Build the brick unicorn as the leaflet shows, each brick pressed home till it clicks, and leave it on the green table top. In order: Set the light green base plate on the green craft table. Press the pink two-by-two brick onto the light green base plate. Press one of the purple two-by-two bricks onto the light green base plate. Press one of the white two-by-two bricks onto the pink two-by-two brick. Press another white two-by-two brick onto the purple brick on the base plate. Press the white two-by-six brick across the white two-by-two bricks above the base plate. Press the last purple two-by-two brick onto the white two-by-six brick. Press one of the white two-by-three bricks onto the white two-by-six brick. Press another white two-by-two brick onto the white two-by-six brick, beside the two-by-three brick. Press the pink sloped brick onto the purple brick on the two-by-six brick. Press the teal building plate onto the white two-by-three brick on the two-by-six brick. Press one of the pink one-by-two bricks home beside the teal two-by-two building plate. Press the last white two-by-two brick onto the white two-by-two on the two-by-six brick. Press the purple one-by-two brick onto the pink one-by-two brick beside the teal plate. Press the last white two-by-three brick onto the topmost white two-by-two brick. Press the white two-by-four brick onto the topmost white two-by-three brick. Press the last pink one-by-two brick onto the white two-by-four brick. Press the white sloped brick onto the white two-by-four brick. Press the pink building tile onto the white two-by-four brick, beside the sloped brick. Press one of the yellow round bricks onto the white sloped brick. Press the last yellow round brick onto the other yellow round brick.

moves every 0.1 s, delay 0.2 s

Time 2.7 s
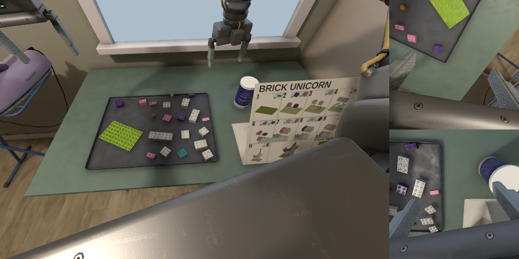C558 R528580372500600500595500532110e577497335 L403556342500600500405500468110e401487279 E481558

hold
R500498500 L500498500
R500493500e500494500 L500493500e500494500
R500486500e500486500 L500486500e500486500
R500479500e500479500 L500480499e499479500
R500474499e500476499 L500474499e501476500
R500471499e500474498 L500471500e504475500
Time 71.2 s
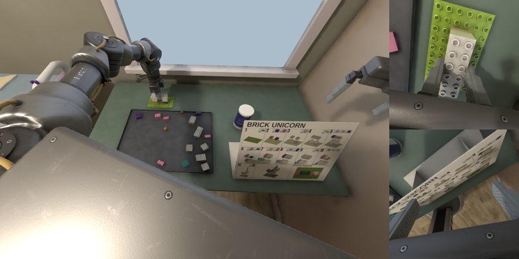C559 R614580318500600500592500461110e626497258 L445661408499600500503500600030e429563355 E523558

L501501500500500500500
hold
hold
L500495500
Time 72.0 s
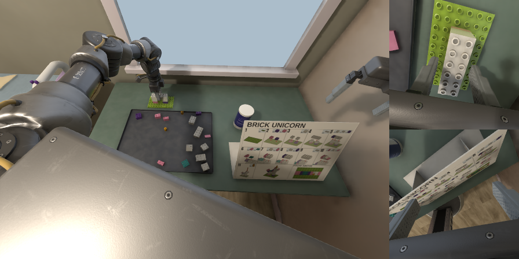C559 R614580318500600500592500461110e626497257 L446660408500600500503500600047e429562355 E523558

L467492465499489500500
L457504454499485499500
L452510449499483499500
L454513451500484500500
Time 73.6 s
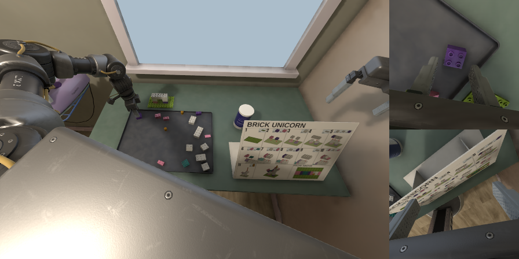C559 R614580318500600500592500461110e626497258 L417663378500600500470500595047e386559339 E523558

L501517500
L500513500
hold
hold
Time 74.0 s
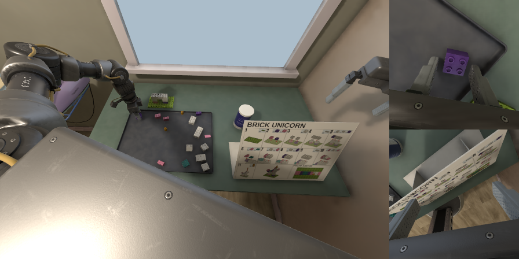C559 R614580318500600500592500461110e626497258 L418669378500600500471500596047e388562340 E523558

hold
L500500500500500500480
hold
hold
hold
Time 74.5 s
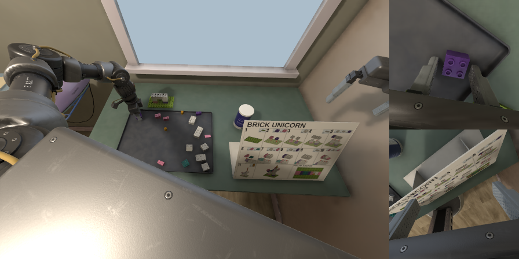C559 R614580318500600500592500461110e626497258 L418671378500600500471500596047e389563340 E523558

L500500499500500500494
hold
hold
hold
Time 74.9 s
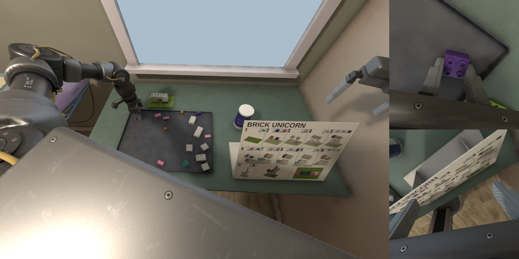C559 R614580318500600500592500461110e626497258 L418671378500600500471500596030e389563340 E523558

L499493500
L500485501
L503472505500502500500
L508464512500505500500
L516463527500509500500
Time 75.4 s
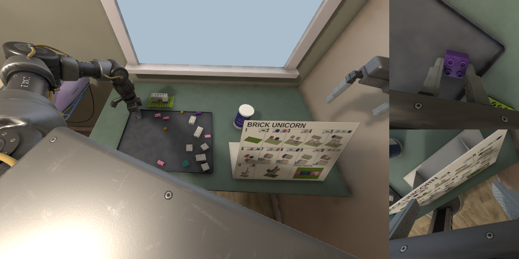C559 R614580318500600500592500461110e626497257 L418667378500600500471500596030e388561339 E523558

L524469542499514500500
L531474552499517500500
L532479556500517500500e561489531
L528487549501514501500e560495525
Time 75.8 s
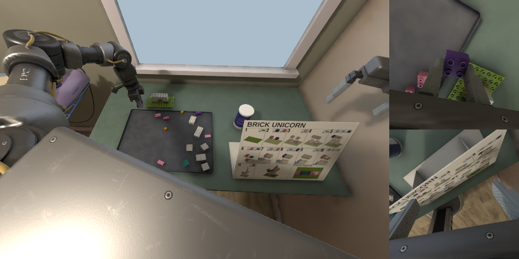C559 R614579318500600500592500461110e626497258 L423656387500600500482500598030e393556344 E523558

L522495539501511501500
L513506522
L505512509501502500500
L500511502
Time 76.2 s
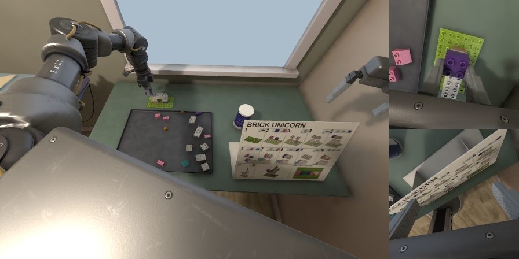C559 R613580318500600500592500461110e626497258 L434650407500600499503501600030e416554353 E523558

L499505500
hold
hold
hold
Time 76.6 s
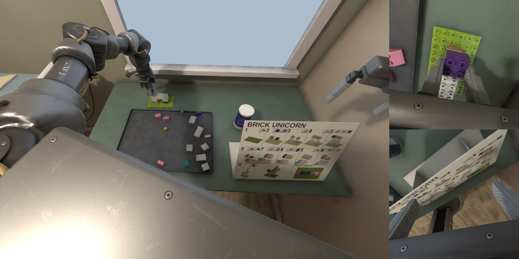C559 R614579318500600500592500461110e626497257 L435653408500600500503500600030e421557354 E523558

L500502500
L499504500
L500505500
L500504500
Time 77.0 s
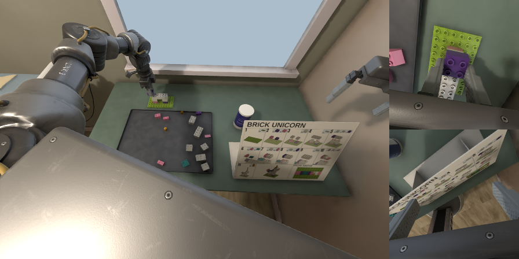C559 R614580318500600500592500461110e626497258 L435654408500600500503500600030e420557354 E523558

L501504500
L500505500
L500506500
L500506500
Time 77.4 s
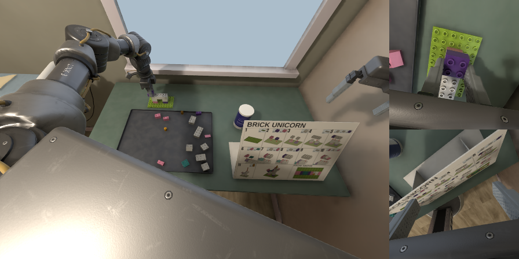C559 R614579318500600500592500461110e626497258 L435655409500600500503500600030e421559354 E523558

L500505500
hold
L500502500
L500501500
L500500500
hold
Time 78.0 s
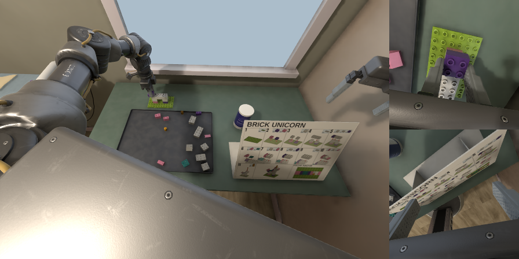C559 R614580318500600500592500461110e626497258 L435656409500600500503500600030e421559355 E523558

hold
L500500500500500500517
hold
hold
hold
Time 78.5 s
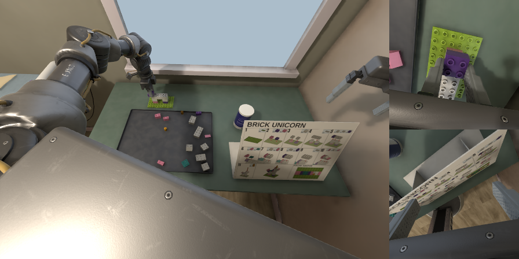C559 R614579318500600500592500461110e626497258 L435656409500600500503500600030e421559354 E523558

hold
hold
L500499499
L500493499
L501485499
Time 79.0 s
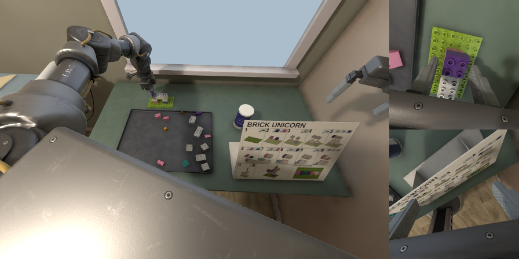C559 R614579318500600500592500461110e626497258 L435656409500600500503500600047e421559354 E523558

L509478494
L521477487
L537487476
L550498469499502500500
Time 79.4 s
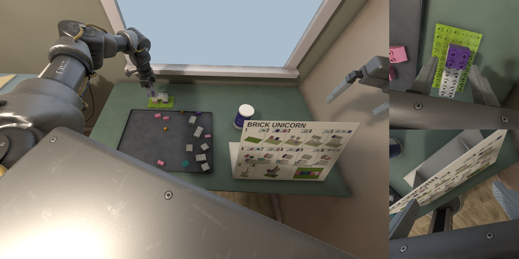C559 R614579318500600500592500461110e626497257 L437650407500600500503500600047e419556354 E523558

L552507467499515500500e511497503
L548508471499530500500e516497503
L541508474500542500500e517498505
L539507475500547500500e519497504
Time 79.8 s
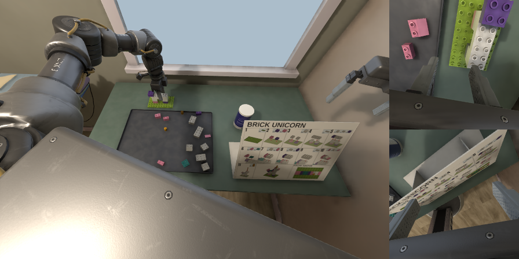C559 R614579318500600500592500461110e626497258 L453649397500600500510500600047e419553354 E523558

L537508476500549500500
L538507476499550499500
L538508476499550500500
L538507476500550500500
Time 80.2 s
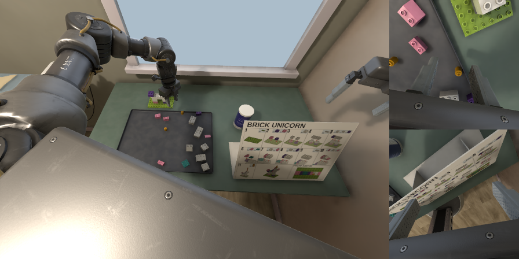C559 R614580318500600500592500461110e626497258 L470653386500600500570500571047e427552356 E523558

L538507477500549500500e532496502
L536507477500549500500e533496502
L537510477500545500500e535499500
L535514478500538500500e534505499
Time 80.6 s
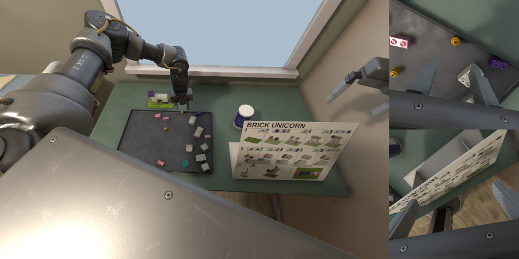C559 R614580318500600500592500461110e626498258 L485656377500600500599500513047e437552357 E523558

L524515485499523500500e525507498
L512516492499510499500
L502511498
hold
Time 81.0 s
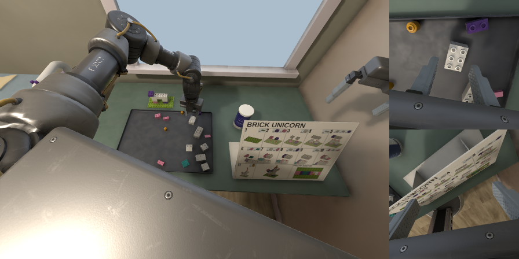C559 R613580318500600500592500461110e626497258 L496661370499600500595501469047e450552357 E523558

hold
hold
hold
hold
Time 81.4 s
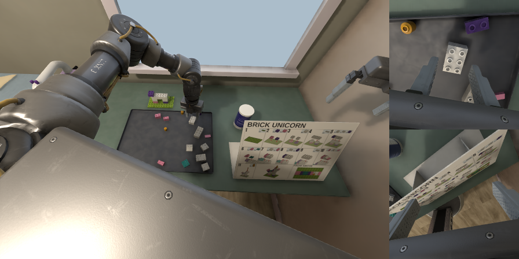C559 R614579318500600500592500461110e626497257 L497663370500600500595500469047e451554357 E523558

L500503500
L500508500
L501515500
L501519500
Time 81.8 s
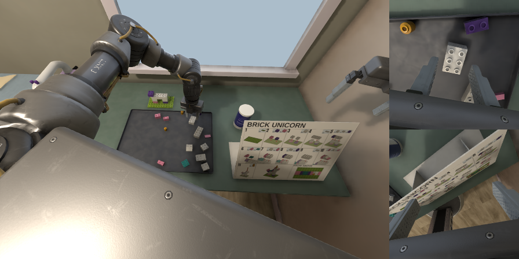C559 R614580318500600500592500461110e626497258 L497663370500600500595500469047e451554357 E523558

L501517500
L500512500
L500506500
hold
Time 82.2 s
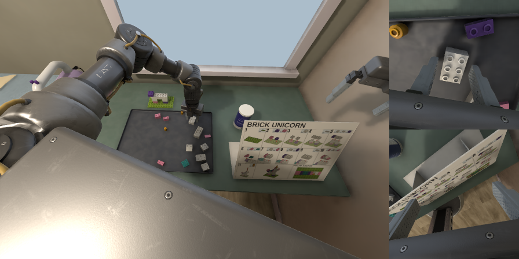C559 R613580318500600500592500461110e626497257 L497670370500600500595500469047e452559356 E523558

hold
hold
L500500500501500500480
hold
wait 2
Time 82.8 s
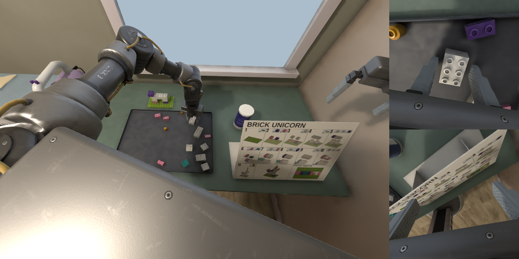C559 R614580318500600500592500461110e626497258 L497671370500600500595500469047e453560356 E523558

L500500500499500500494
hold
hold
hold
